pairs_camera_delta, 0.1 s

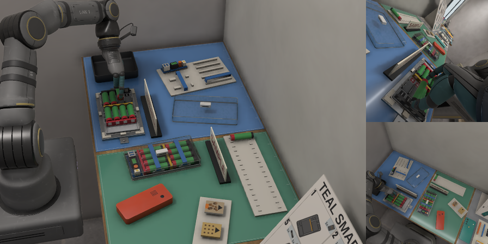R -182 -97 1610, 0 76 65, 21 64 -74, 40, tips 13 2 104, 13 73 105, 6 37 55. Base. Camera 1043, 1 -75 -66

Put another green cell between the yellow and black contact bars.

position x=+0 y=+1 z=+1 rotation rx=+0.2 ry=-0.2 rz=+0.2 grip=-15 thumb thumb_x=+0 thumb_y=+7 thumb_z=+0 index index_x=+1 index_y=-8 index_z=+0 middle middle_x=+0 middle_y=+0 middle_z=+0
